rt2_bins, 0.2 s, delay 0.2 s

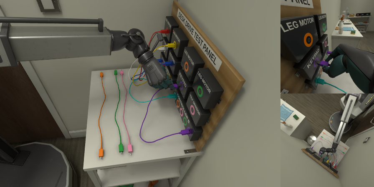R 830 314 183, 65 14 -75, 22 -97 1, 0, tips 15 36 121, 16 63 122, 7 33 70, -8 29 64, -17 31 56. Base. Camera 758 -191 644, -7 69 -72, 99 13 2

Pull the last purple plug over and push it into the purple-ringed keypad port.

0 129 128 128 128 128 128 255 128 128 128 128 128 128 128 128 128 128 128 128 128 128 128 128 128 128
